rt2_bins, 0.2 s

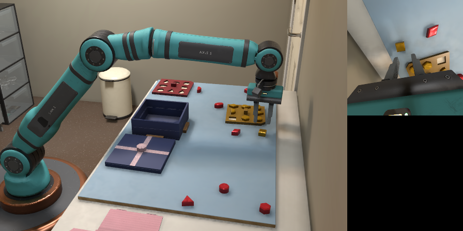R 977 176 57, 0 0 -100, -100 -7 0, 33. Base. Camera 1129 -1039 695, -32 83 -46, 93 36 -1

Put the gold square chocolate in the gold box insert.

0 131 118 128 128 128 122 178 128 128 128
